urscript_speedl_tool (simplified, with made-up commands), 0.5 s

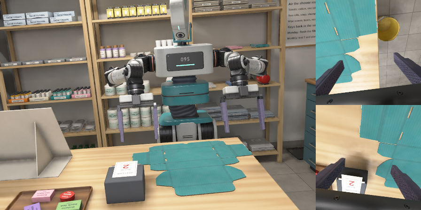R -97 372 1042, 2 94 -34, 100 0 5, 118. L 311 372 1065, 2 94 -34, 100 0 6, 128. Base. Camera 497, -2 23 97, 100 7 0

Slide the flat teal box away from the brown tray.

right: speedl(in_tool([0.053, -0.002, 0.171, 0.00, 0.00, 0.00]), a=5)
right: rq_move(159)
left: speedl(in_tool([0.050, -0.002, 0.171, 0.00, 0.00, 0.00]), a=5)
left: rq_move(176)
set_base([0.000, 0.000, 0.000])
